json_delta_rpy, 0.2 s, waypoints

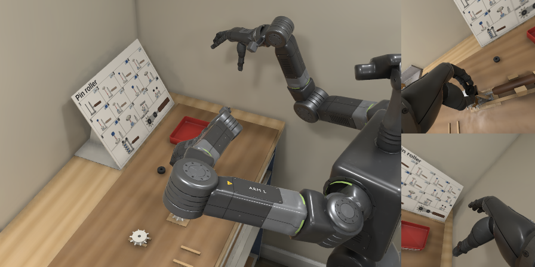R 597 -182 331, 38 -1 -92, 92 0 38, 96, tips 15 -12 123, 21 106 124, 4 106 125, -13 107 122, -28 104 102. L 470 174 157, 0 -1 -100, -91 -42 0, 19, tips 14 -30 124, 24 -65 125, 6 -64 125, -10 -43 56, -22 -42 51. Base. Camera -148 914 1100, 47 -61 -64, -78 -62 1

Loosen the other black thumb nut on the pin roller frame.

{"right": {"position": {"x": 0.0, "y": -0.4, "z": -0.1}, "thumb": {"thumb_x": -0.1, "thumb_y": 0.1, "thumb_z": 0.0}, "index": {"index_x": 0.0, "index_y": -0.1, "index_z": 0.0}, "ring": {"ring_x": 0.0, "ring_y": -0.1, "ring_z": 0.0}}, "left": {"position": {"x": 0.4, "y": -0.3, "z": 0.9}, "rotation": {"roll": 0.7, "pitch": -0.2, "yaw": 28.0}, "grip": 0.04, "thumb": {"thumb_x": 5.0, "thumb_y": -15.0, "thumb_z": -4.0}, "index": {"index_x": -1.0, "index_y": 7.9, "index_z": -2.4}, "middle": {"middle_x": -0.1, "middle_y": 5.8, "middle_z": -2.1}, "ring": {"ring_x": -0.1, "ring_y": -0.3, "ring_z": -0.2}, "little": {"little_x": 0.4, "little_y": 0.0, "little_z": 0.0}}, "base": {"forward": -0.1, "left": 0.0, "turn_left": 0.0}}
